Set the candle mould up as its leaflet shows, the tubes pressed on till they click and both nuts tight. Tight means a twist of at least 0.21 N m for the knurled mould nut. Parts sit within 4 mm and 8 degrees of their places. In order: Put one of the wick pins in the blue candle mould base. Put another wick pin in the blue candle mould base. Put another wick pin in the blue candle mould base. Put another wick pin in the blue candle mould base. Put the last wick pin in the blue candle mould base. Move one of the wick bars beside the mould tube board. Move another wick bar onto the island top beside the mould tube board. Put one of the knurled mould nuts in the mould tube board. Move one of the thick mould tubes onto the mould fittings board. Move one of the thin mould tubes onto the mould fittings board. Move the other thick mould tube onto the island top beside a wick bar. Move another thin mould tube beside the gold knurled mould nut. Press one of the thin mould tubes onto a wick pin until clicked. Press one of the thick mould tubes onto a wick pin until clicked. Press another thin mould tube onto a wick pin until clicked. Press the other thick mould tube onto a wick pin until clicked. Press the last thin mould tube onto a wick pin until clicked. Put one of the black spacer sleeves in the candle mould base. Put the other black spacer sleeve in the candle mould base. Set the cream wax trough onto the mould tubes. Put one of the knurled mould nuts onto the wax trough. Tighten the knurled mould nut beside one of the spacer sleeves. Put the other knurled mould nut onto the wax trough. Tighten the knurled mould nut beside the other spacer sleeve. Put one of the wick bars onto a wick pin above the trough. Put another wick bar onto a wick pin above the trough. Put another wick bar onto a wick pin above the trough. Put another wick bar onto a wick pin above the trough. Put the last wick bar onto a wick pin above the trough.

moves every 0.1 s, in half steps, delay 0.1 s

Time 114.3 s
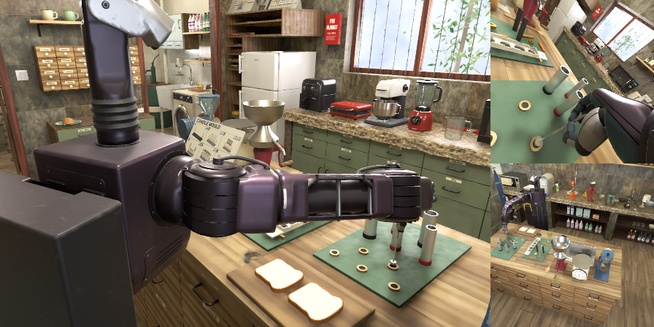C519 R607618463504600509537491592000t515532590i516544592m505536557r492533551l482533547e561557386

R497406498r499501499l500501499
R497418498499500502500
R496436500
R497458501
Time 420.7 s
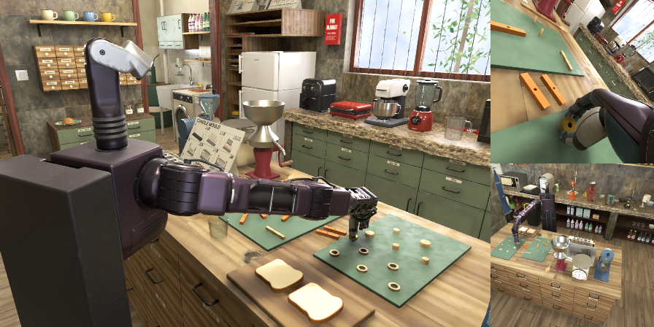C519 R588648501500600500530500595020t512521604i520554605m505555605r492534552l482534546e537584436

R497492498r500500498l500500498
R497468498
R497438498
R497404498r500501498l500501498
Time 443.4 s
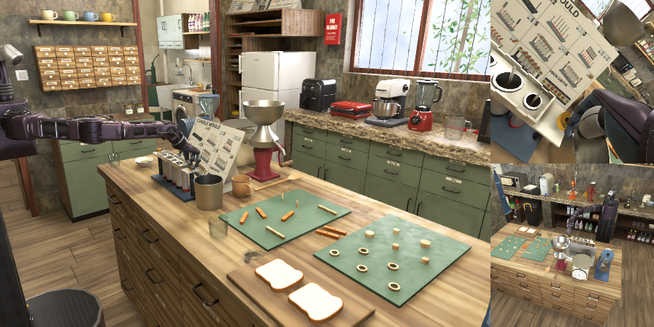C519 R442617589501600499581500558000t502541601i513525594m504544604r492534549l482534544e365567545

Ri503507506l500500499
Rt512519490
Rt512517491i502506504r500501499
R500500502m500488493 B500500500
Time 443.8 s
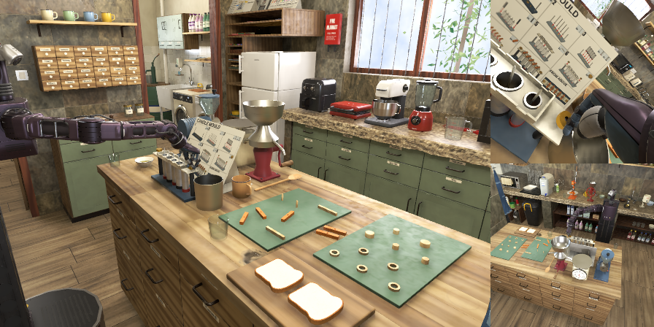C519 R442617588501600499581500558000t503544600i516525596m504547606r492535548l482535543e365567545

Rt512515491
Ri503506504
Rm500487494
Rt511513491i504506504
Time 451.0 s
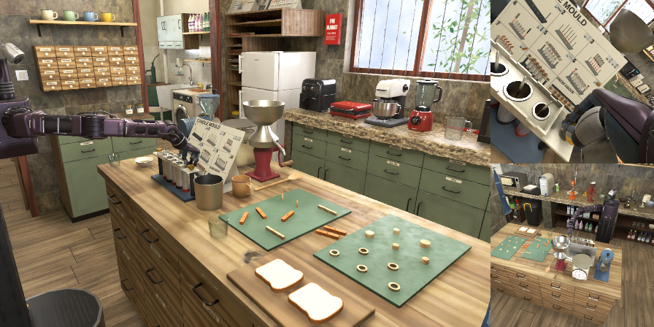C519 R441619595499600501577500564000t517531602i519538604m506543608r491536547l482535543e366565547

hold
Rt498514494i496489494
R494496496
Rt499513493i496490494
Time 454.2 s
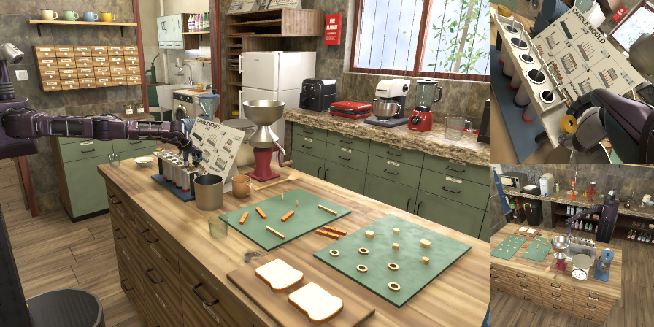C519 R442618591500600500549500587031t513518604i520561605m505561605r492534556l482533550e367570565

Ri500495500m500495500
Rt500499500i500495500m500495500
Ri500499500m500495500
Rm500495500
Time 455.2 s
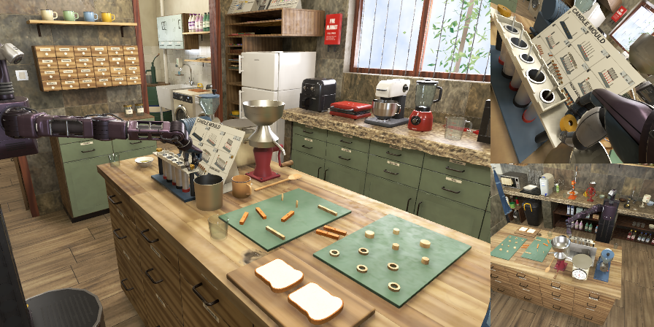C519 R442618591500600500549500587020t513522604i520555605m505553605r492534554l482533548e367570565

R496494506500528498500m500493497r500500498l501500498
R494494506500534498500t502522493i498490497m499493497r500500498l501501498
R494494506500538500500t503524492i497489497m499491497r500500498
R494496506502540500500t504526490i497488496m499490496r500500498l500500498
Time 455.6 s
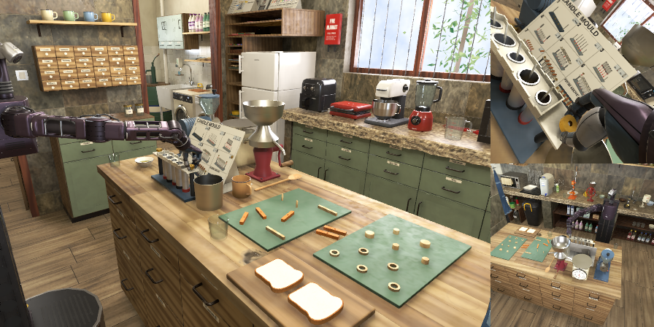C519 R442618591500600499562500578018t511521604i521553605m505552604r492534551l483534546e366568552

R496496504502540500500t506526490r500500498l500500498
R496496504502528498500r500501498
Rl500501499
R496496506500502500500
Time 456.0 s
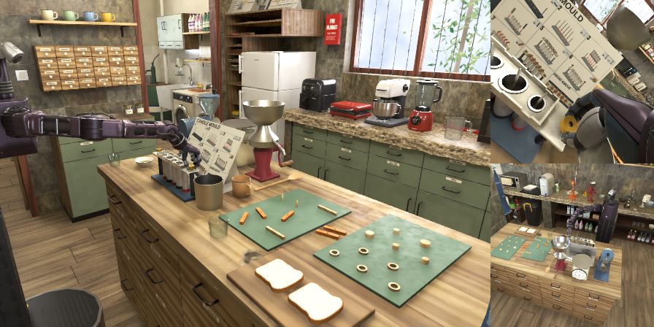C519 R442618591501600500579499561018t510522604i520553605m504551605r492534549l482534544e365565546

hold
Rt507526491r499501499
R496496506500506500500
R496496506500518500500
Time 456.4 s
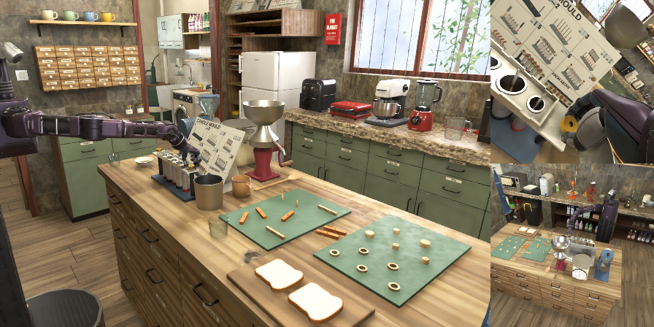C519 R442618591501600500580499560018t510522604i520553605m504551605r492535548l482535543e365565545

R496496506500530500500t508527490r500501499
R496496506500536500500
R496494506500538500500e500472508
R496496506500536500500
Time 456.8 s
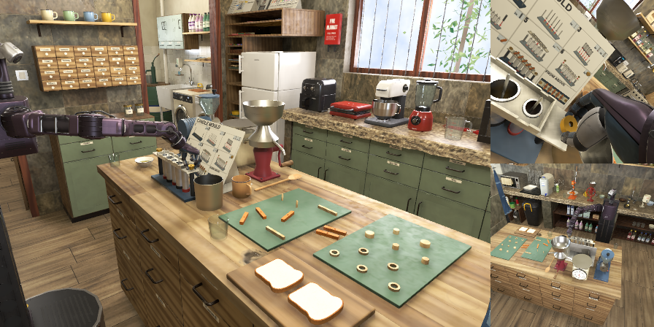C519 R442618591501600500589499546018t510522604i520553605m504551605r491536547l482535543e365563545

R496494506500536500500
R498496506500536500500
R498496506500532500500
hold
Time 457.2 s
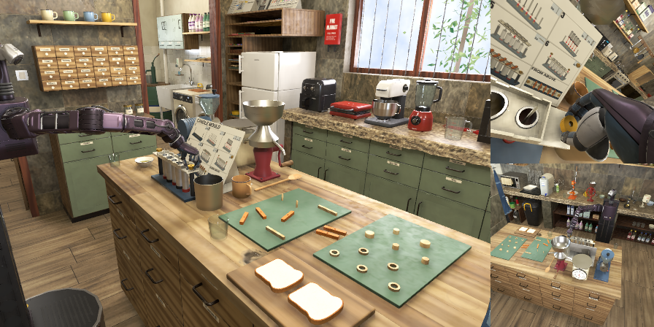C519 R442618591501600501598499521018t510522604i519553605m504552605r491536547l482535543e365558547

hold
hold
R498494508500514500500
R498494508500530500500t509526490i498487495m501491496
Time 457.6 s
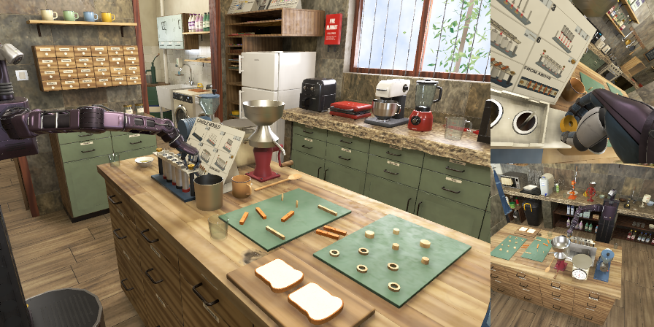C519 R442618591501600501599499516018t511522604i519553605m504552605r491536547l482535543e365558548

R498496508500538500500
R498496508498536500500
R498494508498524500500
R497494510500512500500
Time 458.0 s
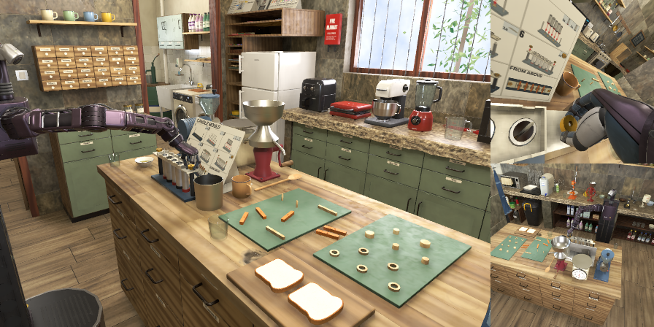C519 R442618590500600500600500495018t512522604i519554605m505552605r491536547l482535543e366558551

hold
hold
R498498502
hold
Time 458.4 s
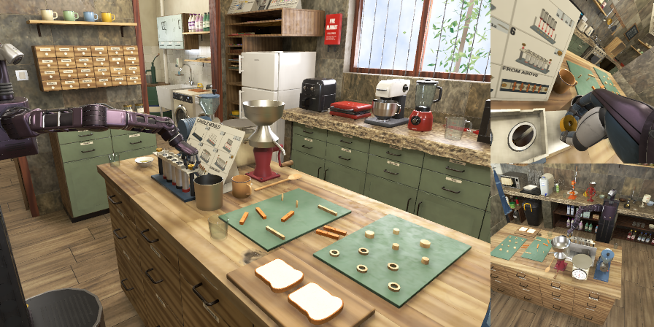C519 R442618590500600500599500489018t512522604i519554605m505552605r491536547l482535543e366557552

hold
hold
R498498502
hold
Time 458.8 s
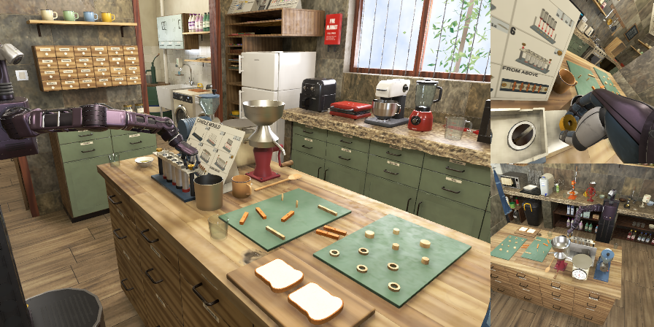C519 R442618590501600500599500490018t514522604i519554605m505551605r491536547l482535543e366558552

hold
Rt503526490m499492497
R498498502
hold
hold
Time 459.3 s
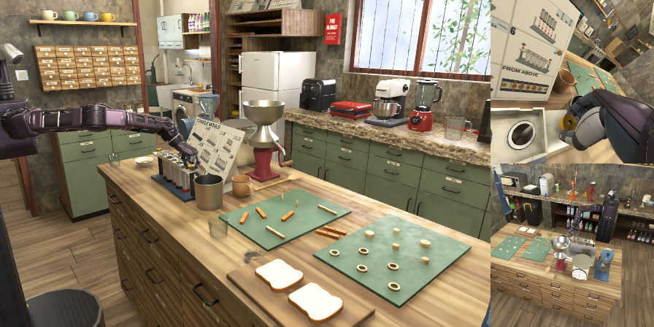C519 R442618590501600501599500490018t514522604i519555605m504551605r491536547l482535543e366558551

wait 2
Rt502515496i499492498m500496499
Rt500501500i500499500m500499500
Rt500498500i500502500m500502500
Rt500496500i500504500m500504500
Rt500495500i500506500m500509500r500500501l500500501
Rm501509500r500499504
Rt499499500m501505500r500497504l500498504
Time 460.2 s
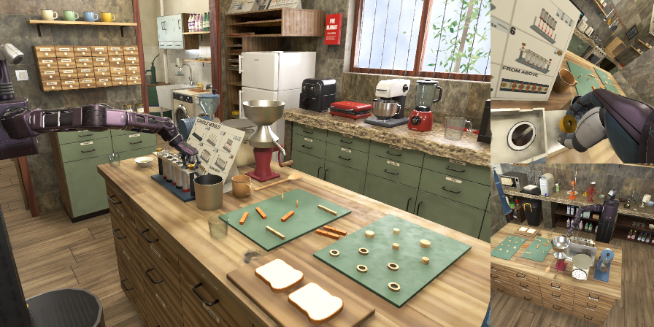C519 R442618590500600500599500490027t514518604i519559605m504556605r491536547l482535543e366558551

Rr500498505l500499503
R496498502500494500500r500500503l501498503
R498494506500478500500t500501500r500500503l501499502
R498494508500464500500t500501500l501499502
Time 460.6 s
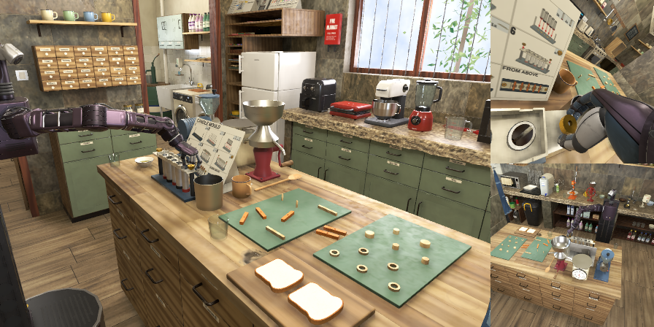C519 R442618590500600500600500491032t513516604i519562606m505561605r492534553l482533547e366558551

R498496504500454498500r500500502
R496498502500446498500l500500501
R496498500500436500500r500500501l500500501
R498496500500428500500
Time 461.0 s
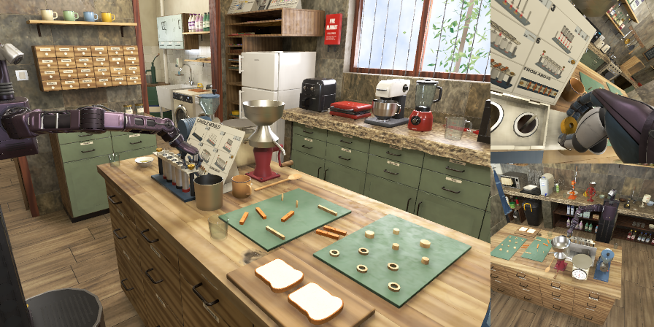C519 R442618591500600500598499520031t513517604i519562606m505561605r492534555l482532549e365559547

R498498500500426500500
R498498502500432498500
R496498502500444498500
R496498502500462498500
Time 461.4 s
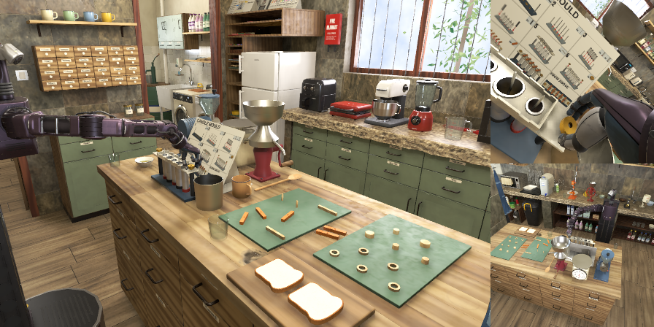C519 R442618591500600500579500562031t513517604i519562606m505561605r492534555l482532550e365565546

R496498500498480500500
hold
hold
hold
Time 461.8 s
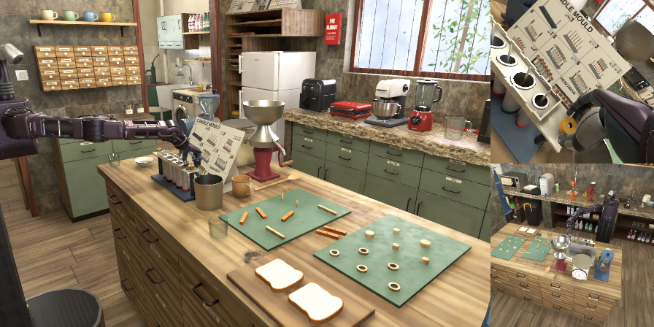C519 R442618591500600500567500574031t513517604i519562606m505561605r492534555l482532550e366567549

Rt500505500i501494500m500496500
hold
Rt500502500i500494500m500496500
Rt500499500i500494500m500496501
Ri500494500m500496501
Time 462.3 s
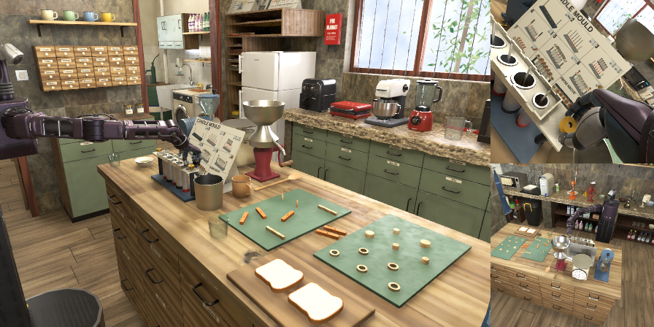C519 R442618591500600500567500574025t513519605i520556606m505557605r492534555l482532550e366567549

Ri500499500m500495500
Rm500494499
Rt500506499i499495499m500498499
Rt501516496i499490497m500494497r500500498l500501499
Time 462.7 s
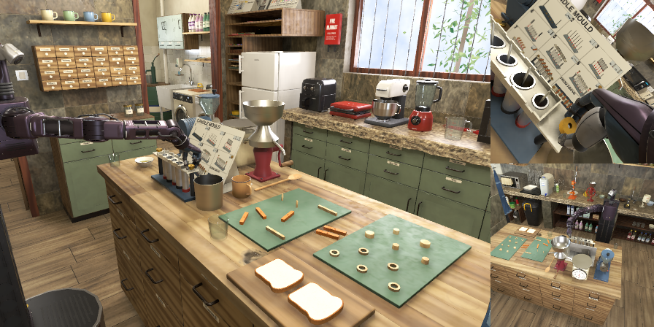C519 R442618591500600500567500574023t513517605i520554606m505553606r492534555l482532550e366567549

Rt501518496i499490497m500493497l501500498
R496498500500508500500t501519495i498490497m500491496r500500497
R496500500500522500500t502520495i498490497l501500498
R496500500500534500500m499490496r500500498l500500498e497480480
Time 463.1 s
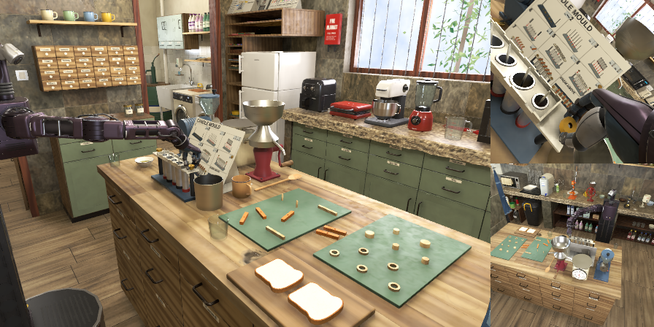C519 R442618591500600500569500572020t512520604i521552606m506553605r492534553l483532548e366567549

R496500500500540500500r500500498l500500498
R496500500502542500500t503521494i497489496r500500498l500500498
R496500500502542498500t503519494i497490496r500500498
R496500500500534498500t503521493i497488496m500489495r500500498l500501498
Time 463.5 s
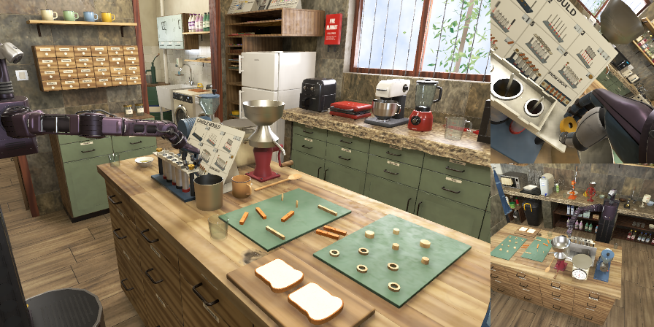C519 R442618591500600500586500551019t512520604i520552606m504553605r492533550l482533545e365563546

R496500500500520500500t503524492i498487495m500488494r500501498
Rt503526491i498485495m500486494
Ri497485494r500501499l500501499
Rr500501499
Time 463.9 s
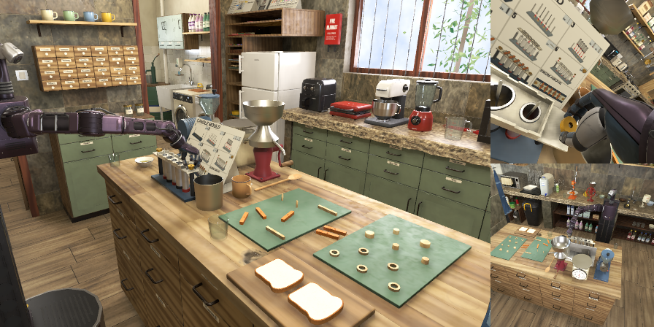C519 R442618591500600501591499540019t512521604i521551606m505553605r492534548l482534544e365561545

hold
R496500500500512500500
R496500500500526500500e500484508
R496500500500534500500m500487494r499501499l500501500
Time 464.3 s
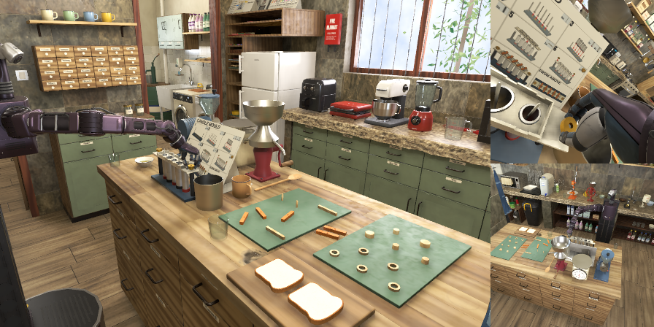C519 R442618591500600501593499536019t512520604i519552606m505553605r492535548l482534543e365561545

R496500500498536500500
R496500500498536500500
R496500500500536500500
R496500500500536500500
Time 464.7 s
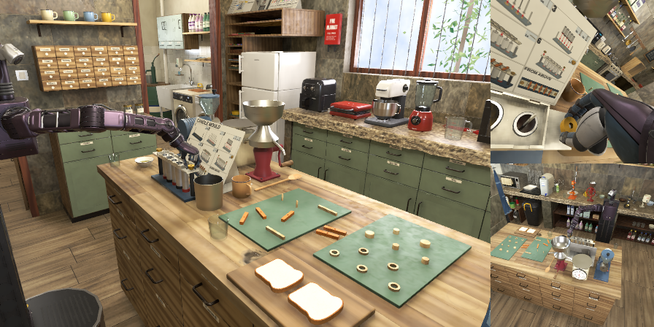C519 R442618591501600500599499513019t512520604i519552606m506553605r491536547l482535543e365558548

R496500502500536500500e503506518
R496500502500526500500
hold
hold
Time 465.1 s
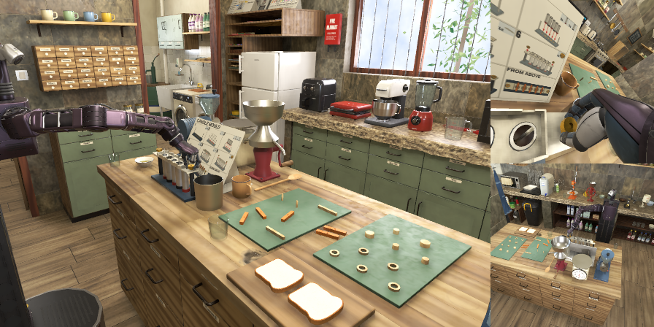C519 R442618591501600500600499493019t512520604i519551606m506553605r491536547l482535543e366558551

hold
R494500502500514500500t505526491
R494500502500528500500
R494500502500536500500
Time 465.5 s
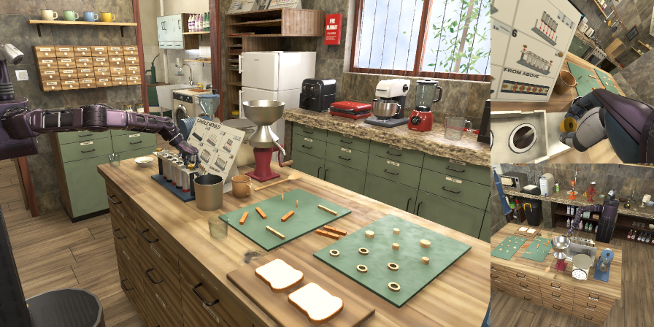C519 R442618591501600500599499488019t512521604i519552606m506553605r491536547l482535543e366558552

R494500502500536500500
R494500504500536502500
R496500504500536502500
R494500504500536500500
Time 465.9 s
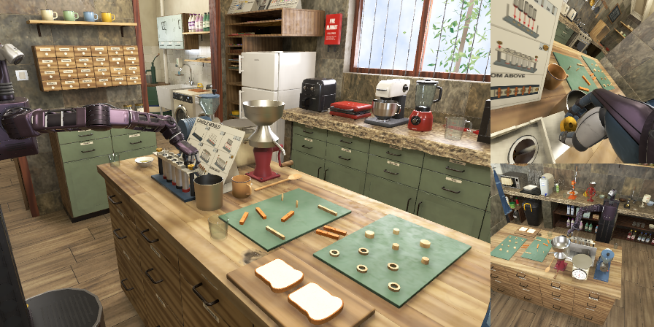C519 R442618591500600500593500464019t513521604i519552606m506553605r491536547l482535543e367558557

R494500504500534500500
R494500504500522500500
R494500506500510500500
hold
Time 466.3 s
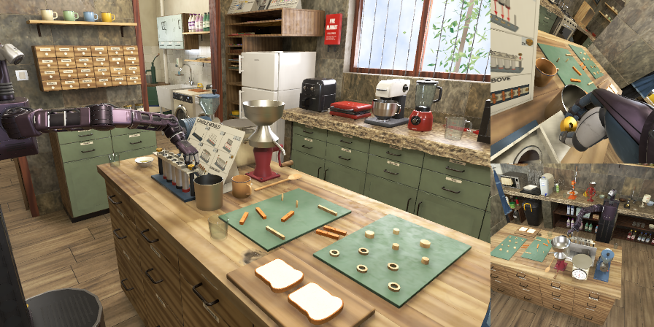C519 R442618591501600500585500447019t513521604i519552606m506553605r491536547l482535543e367559563

hold
R496498502500500500500
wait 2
R496498502
R496498500
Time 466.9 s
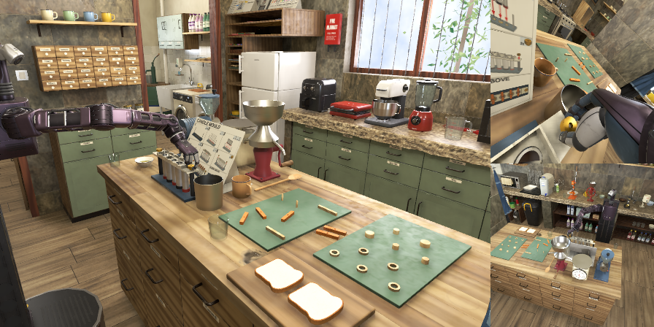C519 R442618591501600500585499447019t513521604i519552606m506553605r491536547l482535543e367560564

hold
hold
hold
R496498502500498500500t502525492i499486495
R496498504500484500500t501512497i500493498m499494497
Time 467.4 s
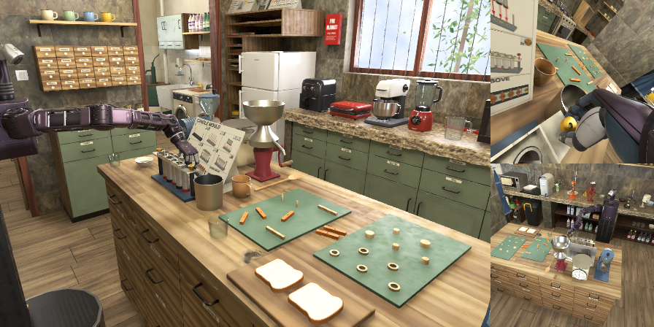C519 R442618591501600500585500447019t513521604i519552606m506553605r491536547l482535543e367560563

R496498506500468500500t500499500i499500500m500501500
R496498506500456500500t500497500i499503500m500502500
R496500504500450500500t500496500i499504500m501504500
R496498502500438500500t500495500i499508500m500506500r500500501l500499502
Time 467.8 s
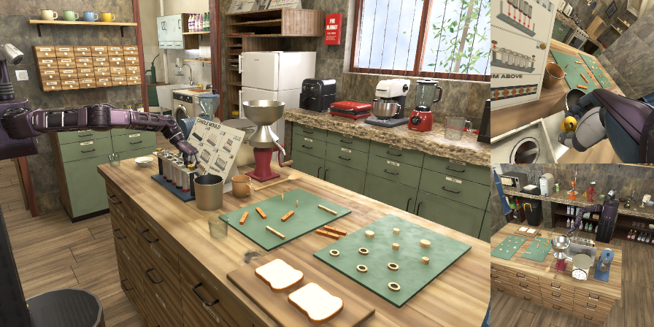C519 R442618591500600500594500466023t513519604i520554606m506556606r491536547l482535543e367559559

R496498500500426500500t500499500i500506499m500506499r500499503
R496498500500420500500t499501500m499504499l501498504e491504449
R498498500502418500500i501501500m499501500r500499505l500499503
R498498500502420500500t499502500m500499500l500500503
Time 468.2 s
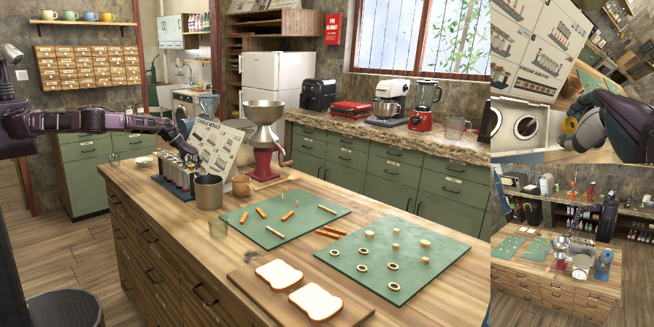C519 R442618592500600500597500522031t513517604i520561605m505562605r491535551l482533547e365560547

R498498498500426498500t500501500r500500503l500500502
R498498498500438498500i500499500m500499500
R498498500500452498500r500500502l501500501
R498498502500472500500t500501500
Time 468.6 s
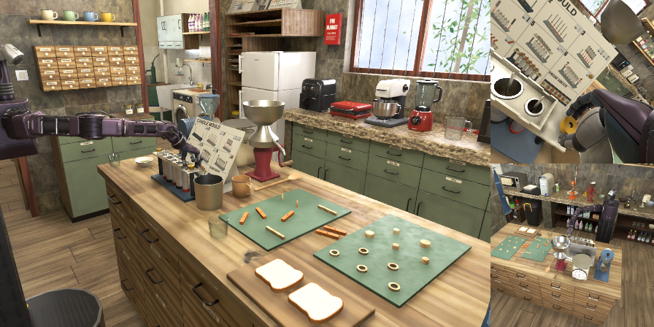C519 R442618591500600500582500558030t513518604i520560606m505560605r491535554l482533548e365564545

Rl500500501
Rr500499501
Rt500502500
R496498500
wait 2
R487498513
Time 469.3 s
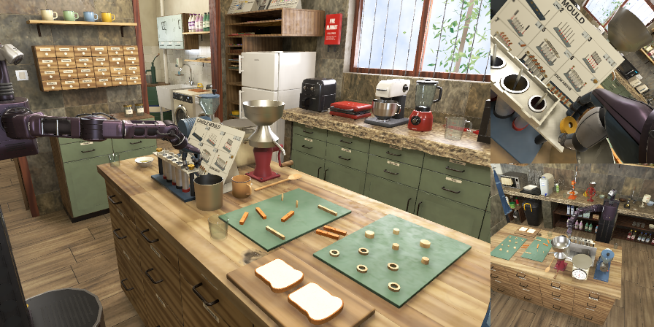C519 R442618591500600500577500564029t513518605i520560606m505560605r491534556l481533550e365566546

R479496521
R473496517t500502500
R476498501t500501500
R504498468t500499500
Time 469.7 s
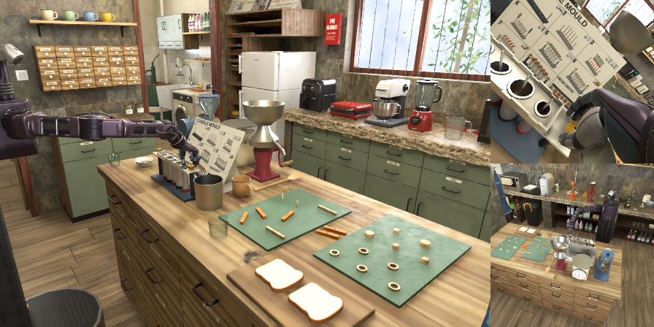C519 R439618594500600500577500564028t513519605i520560606m505560605r491534556l481533550e365565545

R535498448t500499500
R548500465
R536500502
R496498544
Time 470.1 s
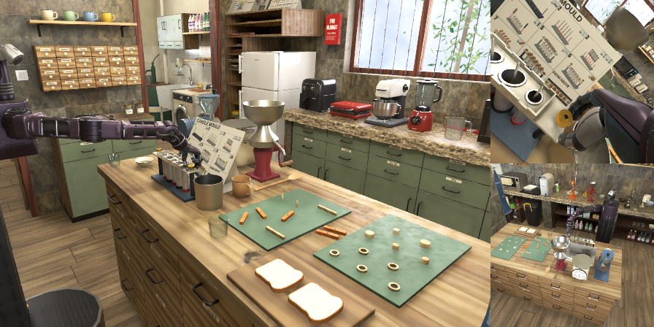C519 R444618587500600500577500564030t513519605i520561606m505561605r491534556l481533550e366567547

R459496562
R444496537
R454498506t508506500
R498500462e495494474
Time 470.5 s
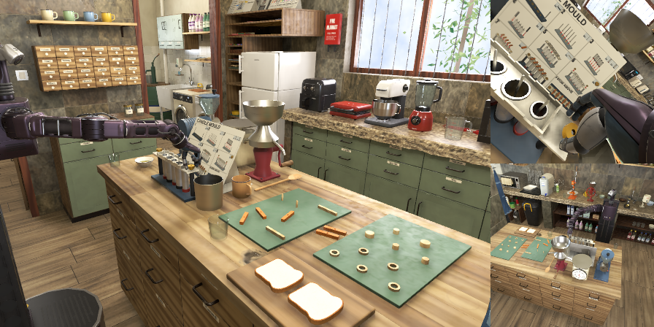C519 R440618595500600500577500564032t510515605i520560606m505560605r491534556l481533550e366566547

R535500442t501501500e505504512
R548500463t499500500
R534500502
R496496546
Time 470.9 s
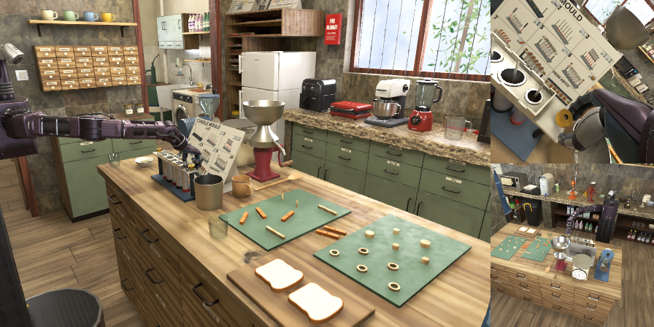C519 R444618587500600500577500564029t513519605i520561606m505561605r491534556l481533550e366566547

R459496562
R444496537
R454496506t508506500
R496498464
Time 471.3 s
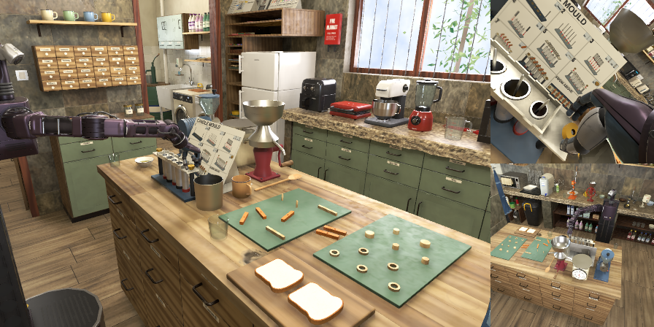C519 R440618595500600500577500564033t509515605i520560606m505560605r491534556l481533550e366564547

R533500442t501501500
R548500463
R534500502
R494498546
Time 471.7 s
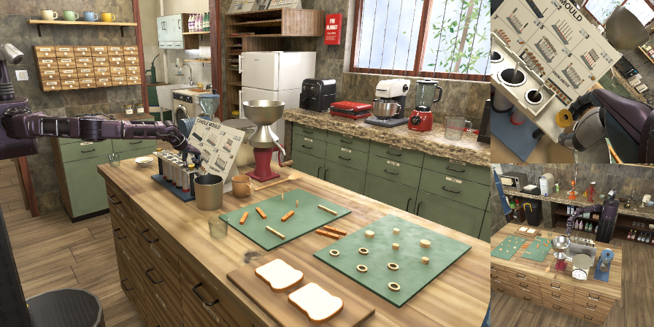C519 R444618587500600500577500564030t513518605i520561606m505561605r491534556l481533550e366566547

R461496560
R462496528
R484496493t507506500
R503498478t504506500
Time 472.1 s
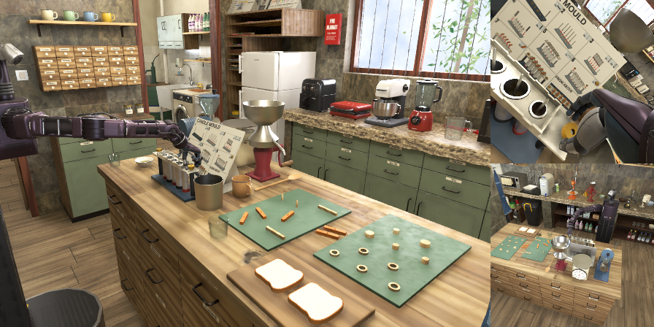C519 R441618594500600500577500564033t510514605i520560606m505560605r491534556l482533550e366565548

Rt501502500
Re502494500
Rt499502499
hold
